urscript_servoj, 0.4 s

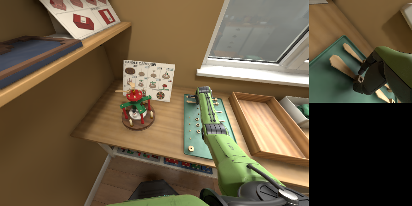R joints 43 20 51 -59 2, 679 -415 24, -6 -23 -97, 96 -26 0, 13, tips 15 27 125, 16 67 126, 6 44 74, -10 40 66. Torso joints 668. Base. Camera 129 -8 642, 68 -6 -73, -9 -100 0
servoj([0.7527, 0.3526, 0.8862, -1.0277, 0.0266])
rq_move(220)
set_thumb([0.015, 0.027, 0.125])
set_index([0.016, 0.067, 0.126])
set_middle([0.006, 0.044, 0.074])
set_ring([-0.010, 0.040, 0.066])
set_torso([0.668])
set_base([0.000, 0.000, 0.0000])

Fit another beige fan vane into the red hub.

rq_move(255)
set_thumb([0.015, 0.035, 0.125])
set_index([0.016, 0.055, 0.125])
set_base([0.000, 0.000, -0.0002])
